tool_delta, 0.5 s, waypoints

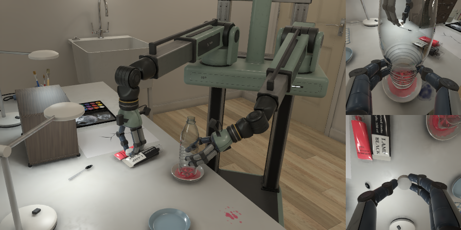R -125 515 913, 0 100 0, 75 0 -67, 21, tips 0 -19 145, 12 18 146, -12 19 146. L 71 544 938, -87 50 -3, -3 0 100, 55, tips 0 37 145, 12 -35 146, -12 -35 146. Camera 623, 1 39 92, 100 -2 0

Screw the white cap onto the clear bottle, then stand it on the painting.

R504505423501500453485t500527487i500480492m500478492 L500500500500500500485t500480496i500516497m500516497
